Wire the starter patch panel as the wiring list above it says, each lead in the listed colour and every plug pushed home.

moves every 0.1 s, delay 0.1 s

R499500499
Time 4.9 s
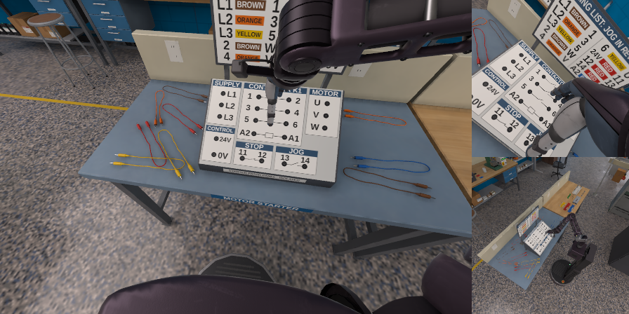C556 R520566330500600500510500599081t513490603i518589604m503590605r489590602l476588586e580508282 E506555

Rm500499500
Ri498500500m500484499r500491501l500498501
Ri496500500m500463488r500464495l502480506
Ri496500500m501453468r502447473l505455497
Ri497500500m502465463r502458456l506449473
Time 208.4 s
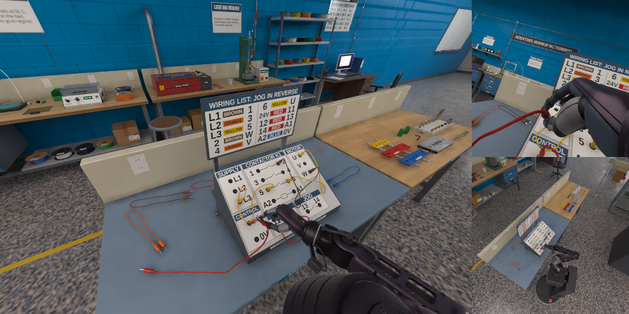C536 R524614327427563526467434567000t507531603i517548605m506538553r492536547l482535543e597590246 E457535

R550520520487509510500t511518493i502482492
R548524523487509510500
R545526524488509510500t502520492i503483493
R543529525488509509500
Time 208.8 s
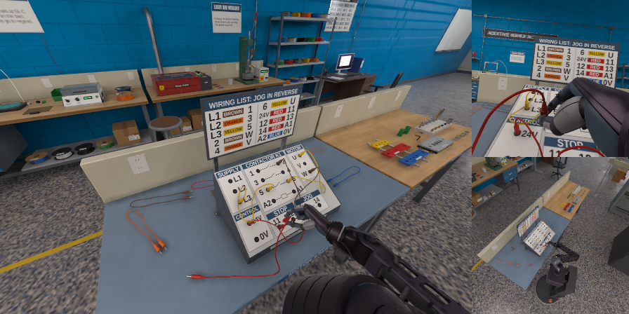C536 R544622335421556525485444581002t518529604i513548605m506538553r492536547l482535543e595593243 E457535

R538531526488509509500t497518492i503483492
R532534527488509508500
R522534524490507507500t497518493i503481491e492517526
R511530519493505504500
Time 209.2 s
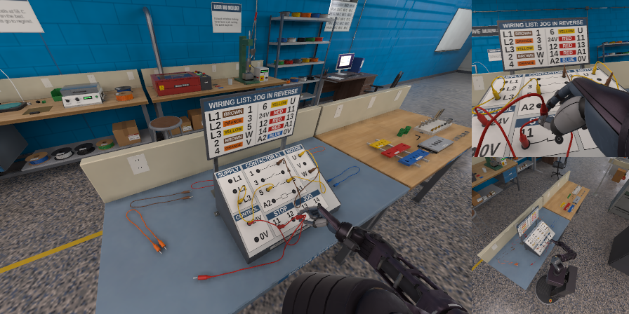C536 R559635346417550525502457590001t514530604i517549605m506538553r492536547l482535543e593598252 E457535

R503520512496503502500
R499509505t503520492
Rt503519492i504482492
Rt502513496i502488496
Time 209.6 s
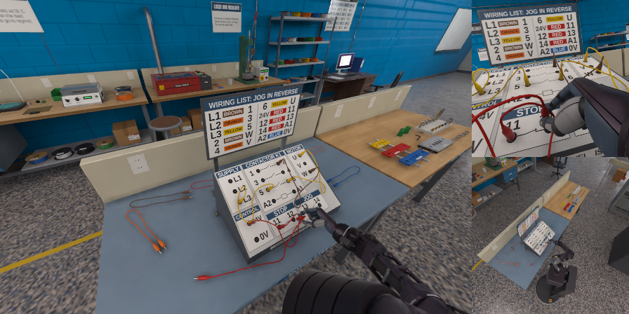C536 R561642350416548526506462592002t512529604i513549605m506538553r492536547l482535543e590603258 E457535

Rt501509498i501492498
hold
Ri502490497
R498499501t502510497
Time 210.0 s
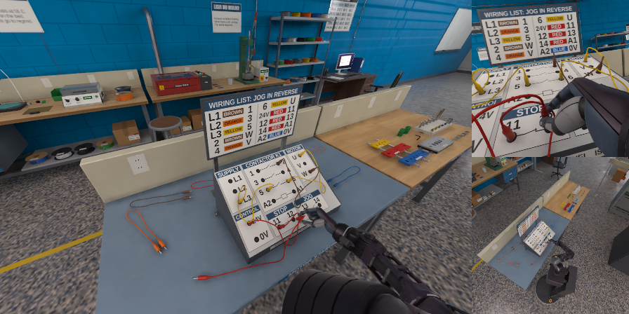C536 R561642350416549526506462592003t512529604i513550606m506538553r492536547l482535543e590603258 E457535

hold
hold
hold
R499502501502500502500
R500503502503499504500
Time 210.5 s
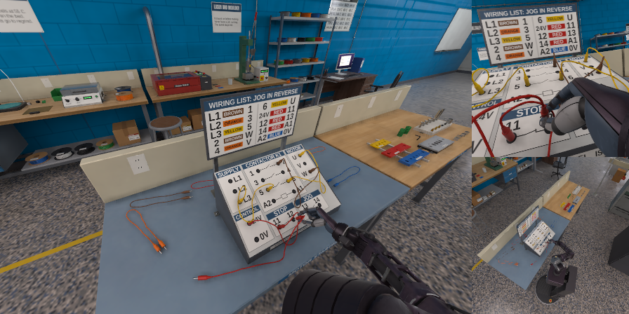C536 R561642350416549526506462592002t512529604i514550606m506538553r492536547l482535543e591603259 E457535

R500504503503499503500
R499503502
R497503502
R497504502
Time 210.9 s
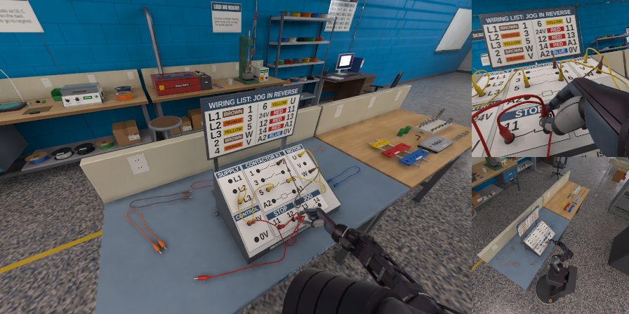C536 R561643351414545526507459591002t512529604i514550606m506538553r492536547l482535543e588606260 E457535

R497505503
R497505503
hold
hold
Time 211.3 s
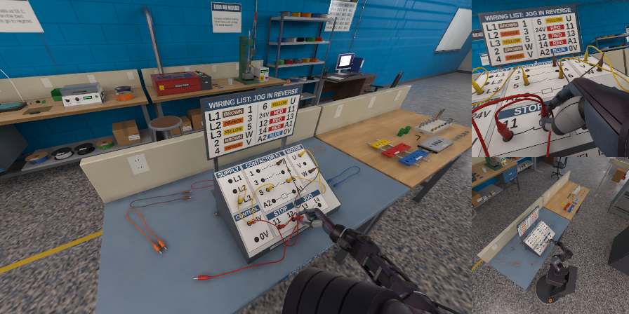C536 R561645352414545526507459591003t512529604i514550606m506538553r492536547l482535543e587607262 E457535

hold
hold
R498502500
R498504501
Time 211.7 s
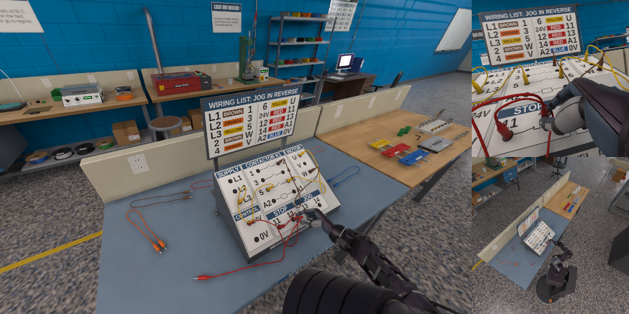C536 R560645352415545526507459591003t512529604i514550606m506538553r492536547l482535543e587607262 E457535

R498504501
R497505502t501512496i501487495
R497505503t501514495i502485494
R497506503t501516494i502484493
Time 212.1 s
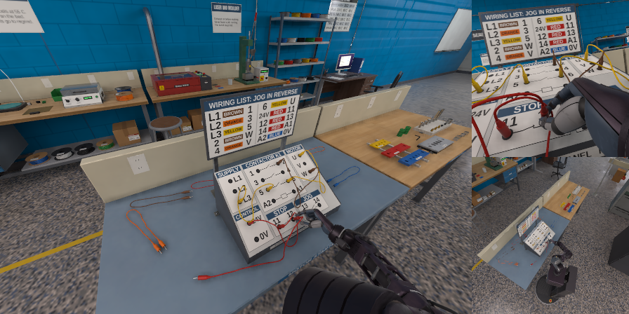C536 R560646353414544526507459591002t513529604i514549605m506538553r492536547l482535543e586608263 E457535

Rt501519493i503482493
Rt502521492i504481492
Ri504480491
R498502501t502521491
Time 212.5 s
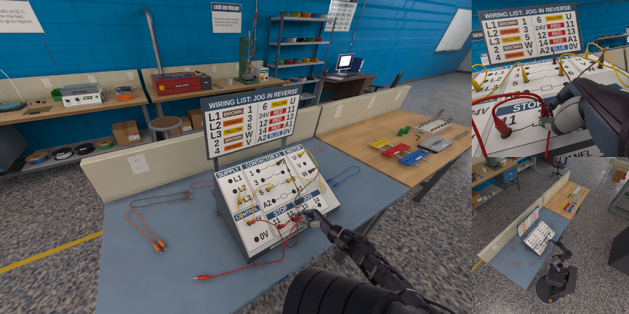C536 R560647353414544526507459591002t513529604i513549605m506538553r492536547l482535543e586609264 E457535

hold
R498501501t502519492i504482492m500499501l500500501
R499500500t501509496i502491496m499500503r500500501l501499503
R499499499t500495500i500505500m500497506r500499505l501498506
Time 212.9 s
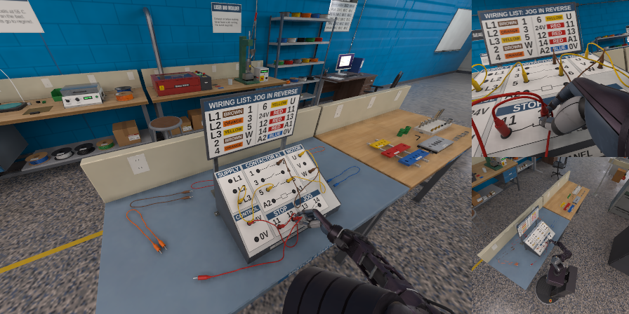C536 R560647353414544526507459591002t513529604i513549605m506538553r492536547l482535543e586608264 E457535

R499498499t500491500i500510500m500499505r500498508l500499504
R500494497500502496500t500490500i499510500
R500488494501505490500t500494500m500500502l500500501
R500485492501508485500i500502500l500500501
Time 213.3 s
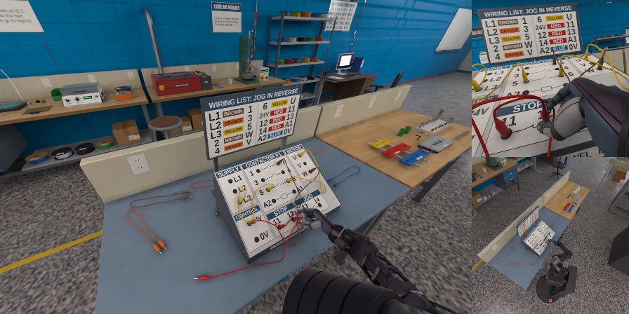C536 R560646352417548528507459591014t513520604i513558605m506536559r492534555l482534548e587607262 E457535

R499486491501509483500m500500502l500500501
R498492491501509482500t500501500m500501503l500500501
R497498492501510482500
R495502492501509483500
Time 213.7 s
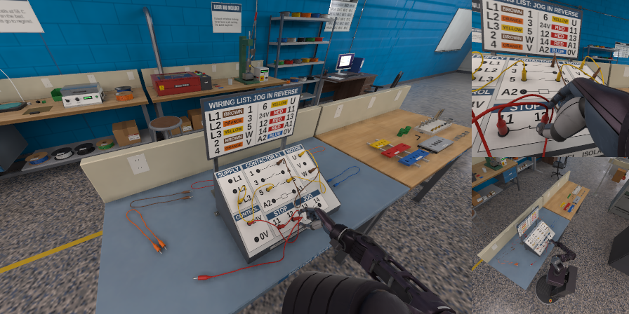C536 R561642349435565538508455589016t513520604i513559605m506537562r492534555l482533549e592601252 E457535

R495503493501508484500
R496503495501506487500
R497504498
R497506501500501498500
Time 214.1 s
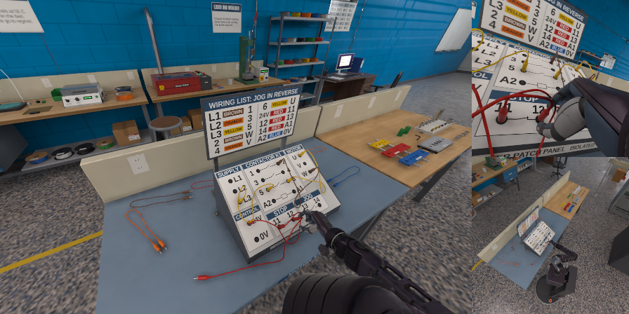C536 R561644347453576545508452588015t513520604i513559605m506537562r492534555l482533549e593598247 E457535

R496508503
R495511505i499499500
R494515506i499499501
R494516507
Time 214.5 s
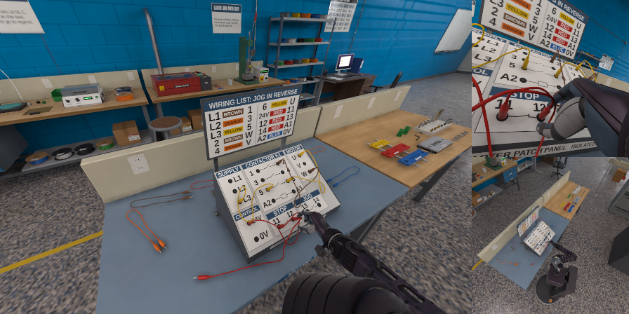C536 R560646349454575547508451587015t513520604i513560605m506537562r492534555l482533549e592600248 E457535

Ri499497501
R497509504
R498505502i499496501
R499502501i500495500
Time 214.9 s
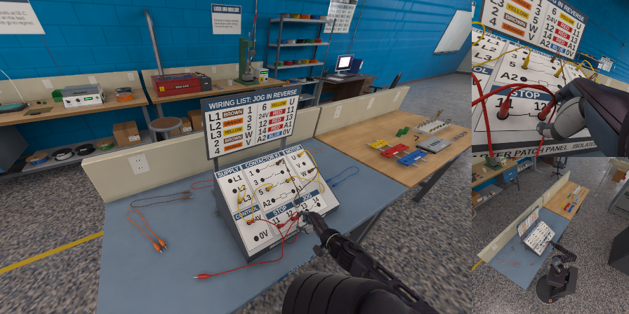C536 R560646350454575547508450586016t513520604i512561606m506537562r492534555l482533549e590602250 E457535

R499499501i500495500
R500497504
R500494508499500500500
R500494509
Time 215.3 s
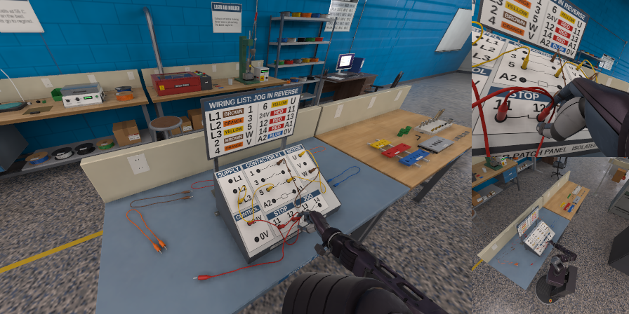C536 R560645349454576546508452587014t513520604i513556606m506537562r492534555l482533549e592600248 E457535

R499496506i500501500
Ri500502499
Ri500503499
hold
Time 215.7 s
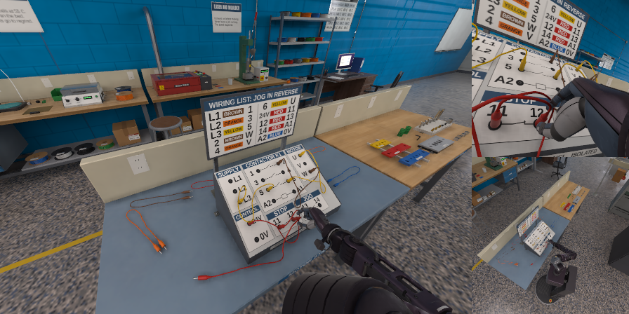C536 R560644351454576546508452587014t513520604i513556605m506537563r492534555l482533549e593598251 E457535

Ri500502500
hold
R497494495
R495483487499500500500
R491479482498499501500
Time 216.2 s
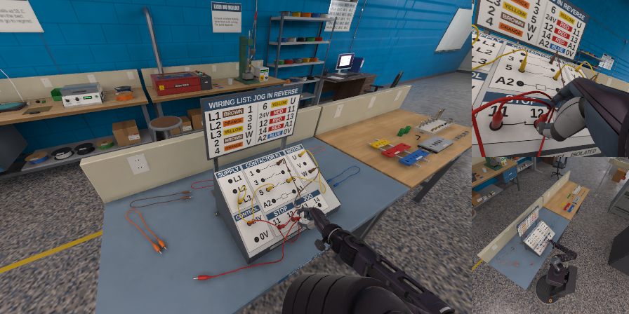C536 R560642349454576546508452588015t513520604i513559605m506537563r492534555l482533549e594597250 E457535

R486485483497498502500
R482493486497498502500
R480496488497499502500e501496495
R480496488497499501500e498501493
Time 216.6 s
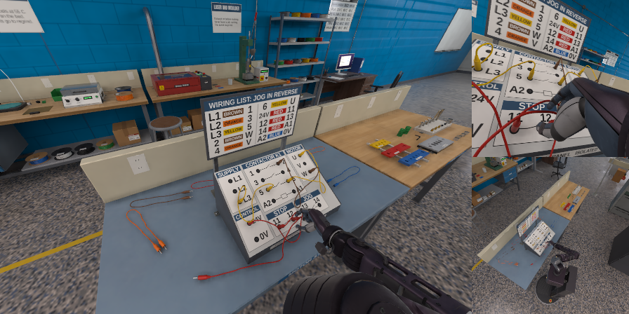C536 R555637343451577542507456590015t513520604i513559605m506537563r492534555l482533549e597590247 E457535

R472499484495497502500e497504493
R459503479493496503500e496507496
R450507477492496504500e495511500
R448509477492496504500
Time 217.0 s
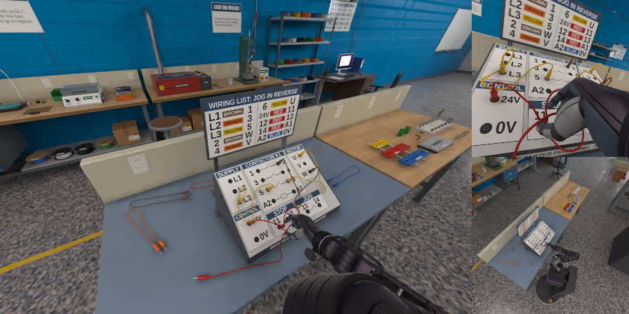C536 R542637335448578534506463593015t513520604i513559605m506537563r492534555l482533549e596591244 E457535

R448510477492496504500
R449510478492496504500
R448510478491496504500
R449509478491495504500
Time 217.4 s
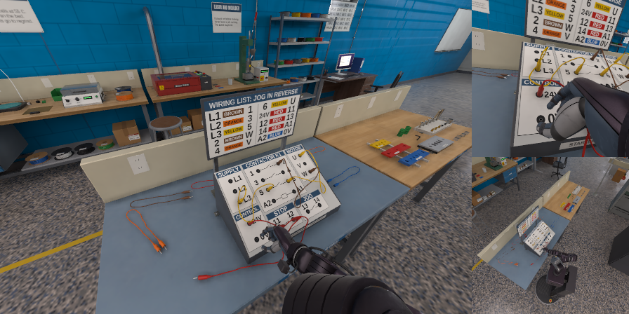C536 R521641326442578523503474597015t513520604i513559605m506537563r492534555l482533549e592599245 E457535

R449509478492495504500
R449510478492496504500e479527509
R449511478491496504500e476528508
R450512478491496504500e473528507
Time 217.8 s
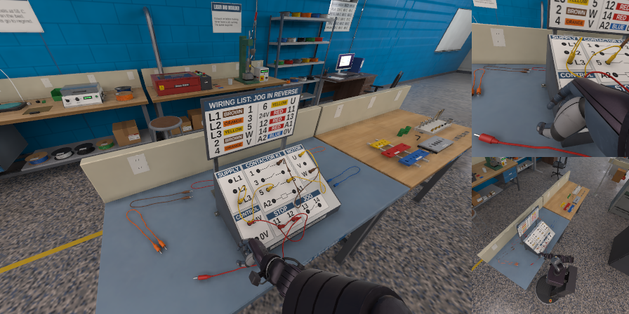C536 R501645316436576510499486599015t513520604i513559605m506537563r492534555l482533549e584611247 E457535

R452516480492496504500e470526503
R455520481492496504500
R465523485494496503500
R477525490495497502500
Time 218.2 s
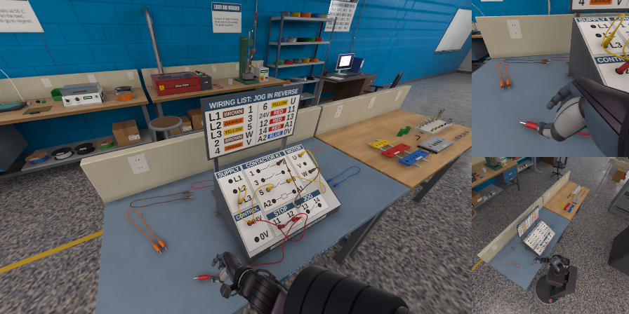C536 R482652307432573498494497600015t513520604i513559605m506537563r492534555l482533549e571622248 E457535

R488519495
R496509498
R499502499
hold
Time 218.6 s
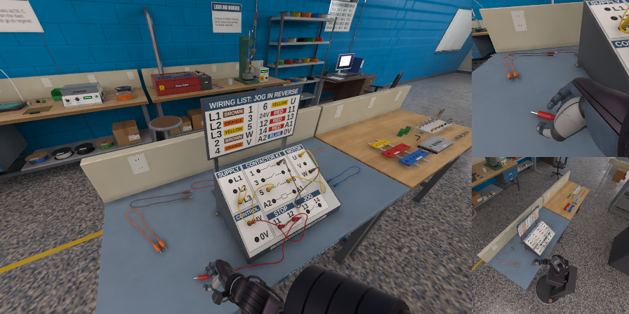C536 R478659305431572494492500600015t513520604i513559605m506537563r492534555l482533549e567625247 E457535

hold
R495506507502500499500t500501500i500499500l501499501
R492512514504499499500t501507499i501493499m500499498r500500499l501500500
R491516514504499499500t500503500i500497500m500499500r500500501l501500500
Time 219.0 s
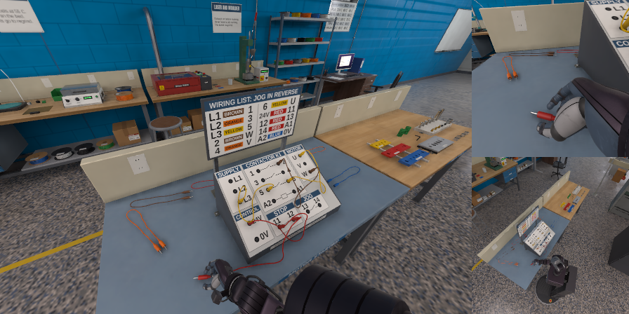C536 R477660307432573496492498600014t513521604i513558605m506537562r492534555l482533550e566625248 E457535

R494516509t500509498i501491498m500500498r500500498l500500499
R496515504501500500500t499497501i499502501m499500501r500500501l500500501
R498513501
R499509500m500500501r500500501
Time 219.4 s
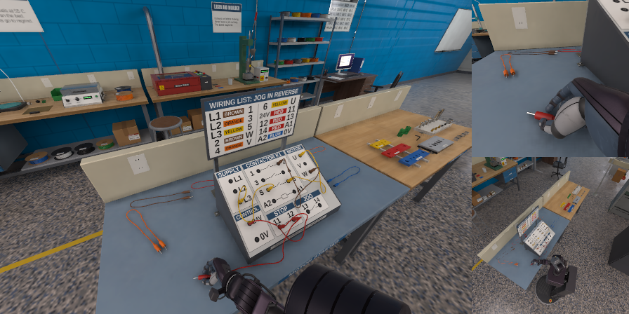C536 R475666310432573497491495599007t513526604i513554605m505536562r492534555l482533550e562628250 E457535

Ri500502500
Rt497502501i500495500
Ri500496500
Rt497503500i500496500
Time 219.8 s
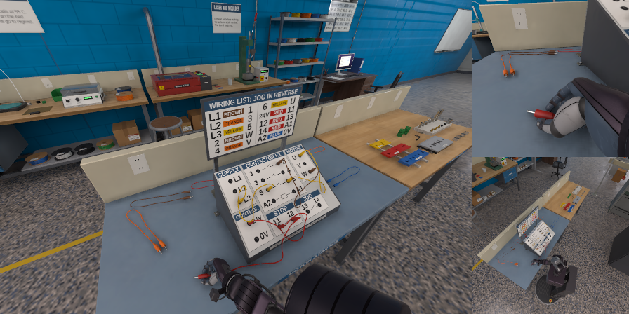C536 R475667311431572497491495599007t516526604i513555606m505536562r492534556l482533550e562628251 E457535

Rt497505500i500494500
Ri500494500
Rt497505500i500493500
Rt497501499i500492499
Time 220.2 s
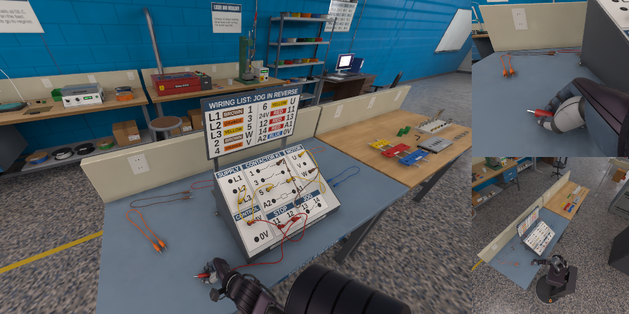C536 R475667311431572498491494599003t516529605i513552607m505536562r492534556l482533550e561628250 E457535

Rt498511497i502486496r500500499l500500499
Rt499520493i503477491m500500497r500500497l500500498
R499506498t500526489i505471486
Rm500500497l501500498
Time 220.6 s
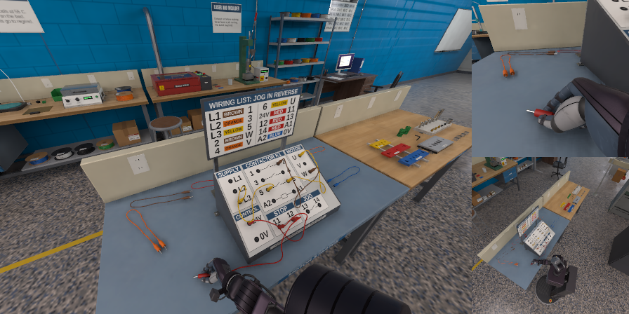C536 R475667311431572498491494599000t517531605i515550607m505537561r492534554l482533549e561628250 E457535

Rm500500497r500500498l501500498
Rr500500498
hold
Rt500525488m500500497r500500498l500500498
hold
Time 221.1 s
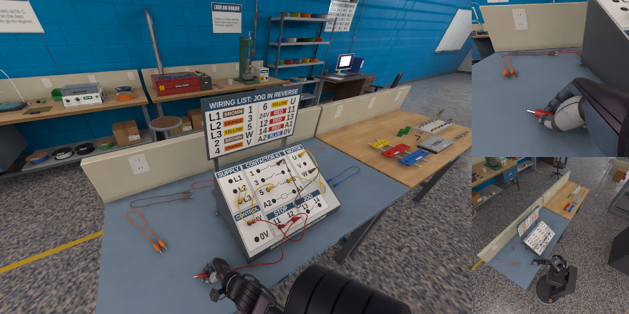C536 R475667311431572498491494599000t515531605i514550607m506537557r492534551l483533547e562628250 E457535

Rt500524489i505473487r500500498l500500498e504499507
Rt500523490m500501498r500500498l500500498e507498512
R502503499499500498500e509496512
R508492499501500496500i504474488r500501499l500501499e512494505
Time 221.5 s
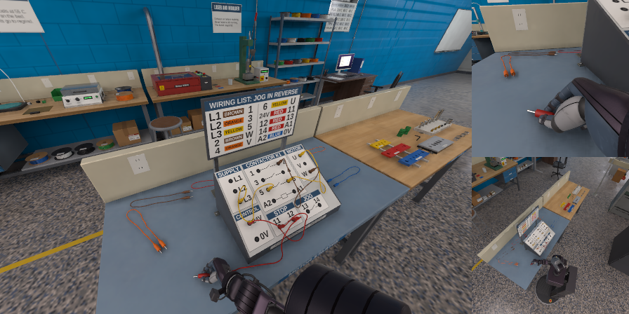C536 R475666311431572498491494599000t515531605i513550607m506537554r492533549l482533544e563627253 E457535

R516481499504501494500r500501499e516491497
R525472499509503492500t500520492i504478490m500500499e519487487
R534471498513504489500t499514495i502484494r500501499l500501499
R538475498515504488500t499516494i502482493
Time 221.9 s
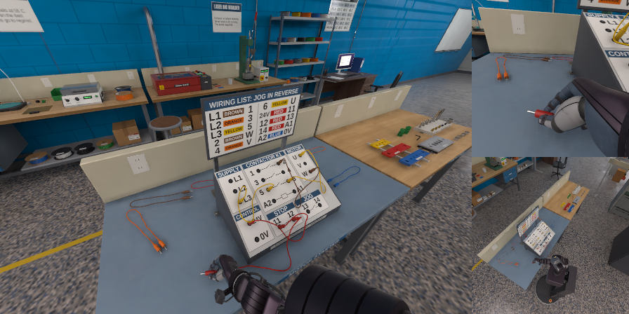C536 R483659310438578506492486599000t515531605i514550607m506538553r492534548l482534543e569624251 E457535

R539478499515504488500t499518493i503480492
R541480500515504488500t500520492i504478491r499501499
R541482500515504488500t501522491i505476489
R541484500515504488500t501523490i503475488
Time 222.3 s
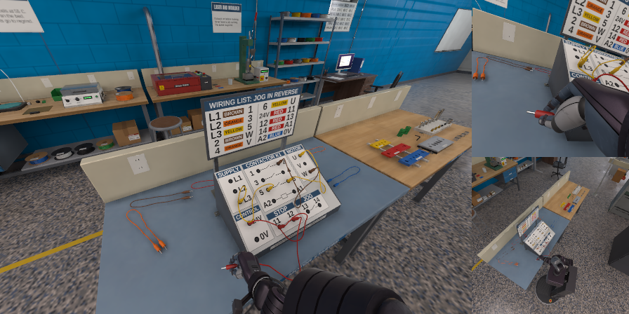C536 R500650311452584526493467594000t514531605i514550607m506538552r492535547l482535543e577616240 E457535

R541485500515504487500
R541485502514504487500i505475489e503478468
R542486505515504488500t502523490e498481469
R541488508515504488500
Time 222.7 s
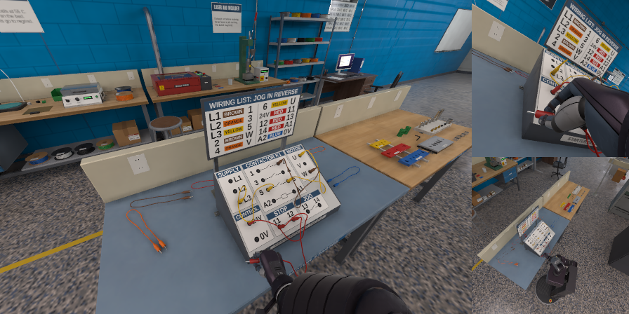C536 R518643313469583545491450586000t514531605i513550606m506538552r491536547l482535542e580606227 E457535

R542489510514504487500
R542488514512503485500
R543489517510502483500
R542491522508501482500
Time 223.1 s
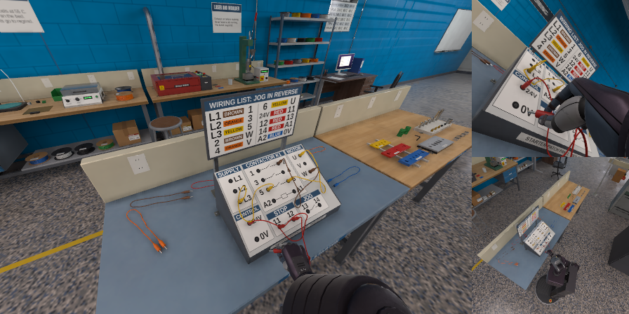C536 R537638318486578562483437576000t514531605i513550606m506538552r491536547l482535542e577601217 E457535

R540492525506500482500
R539493528506500482500
R538495531506500481500
R535497533506500481500t501521491i504477490
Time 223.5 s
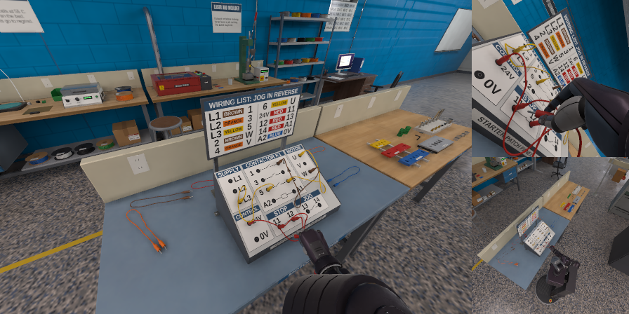C536 R554635329505572569467436570000t515531605i513550606m506538552r491536547l482535542e583599222 E457535

R533498536506500481500t502523490i505475489
R532500537506500481500
R531504538506500481500
R528509537506499482500t501523490
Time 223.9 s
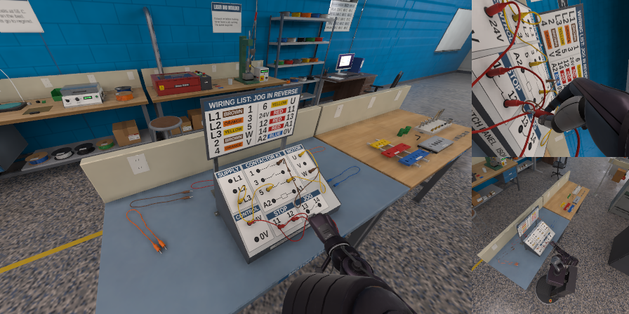C536 R569634344523562575450442564000t515531605i513550606m506538552r491536547l482535542e586601233 E457535

R523514536505500483500t500521491i504477490
R514519530504500487500t501523490i505475489
R504519521502500492500e462538520
R499513510501500497500e474523511
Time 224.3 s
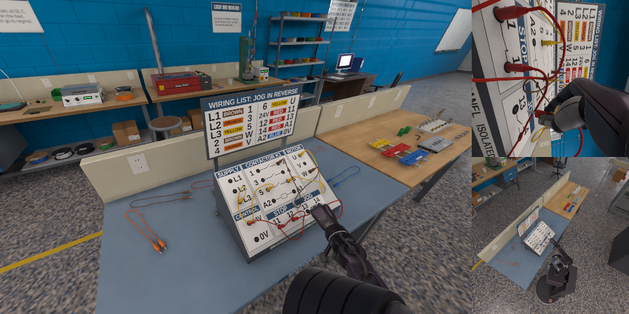C536 R578640358534551579438449560000t515531605i513550607m506538552r491536547l482535542e577616243 E457535

Re491507505
Rt500517494i503481493
Rt500512496i503486495
R498500500
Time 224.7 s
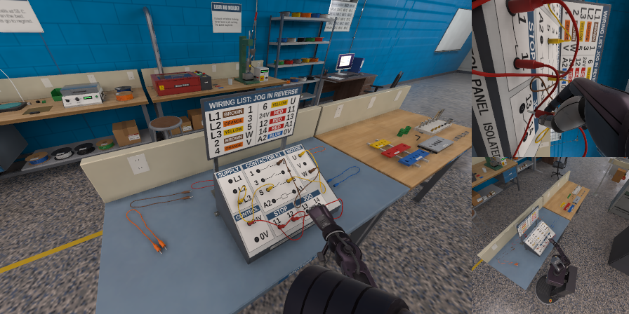C536 R578643359535550579437449559001t515530605i513550607m506538552r491536547l482535542e571622246 E457535

hold
R497500500i501486495
R496500500
R496501500
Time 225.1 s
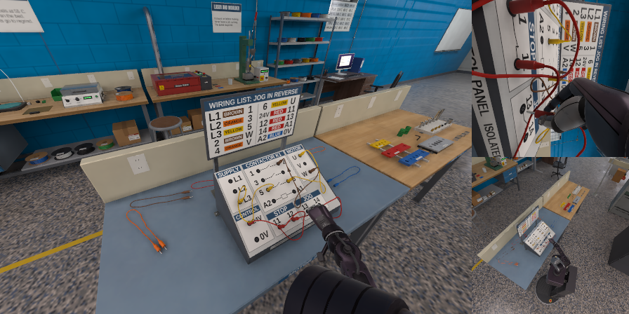C536 R577643359535550579437449559001t515530605i513550607m506538552r491536547l482535542e571622246 E457535

R497502501
R498503502
R497504503
R497505503
